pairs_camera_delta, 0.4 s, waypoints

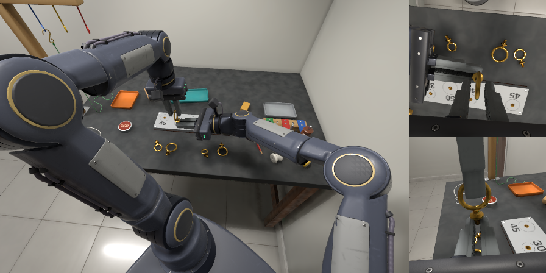R -88 -46 664, -94 -3 34, 23 -79 57, 7. L -101 -82 620, 11 60 79, -99 -1 14, 18. Camera 650, 0 -62 -78

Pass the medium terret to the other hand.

R: position x=+0 y=+0 z=+0 rotation rx=+0.1 ry=+0.0 rz=+0.0 grip=-7 | L: position x=+2 y=+12 z=+16 rotation rx=+0.1 ry=+0.0 rz=+0.0 grip=-18
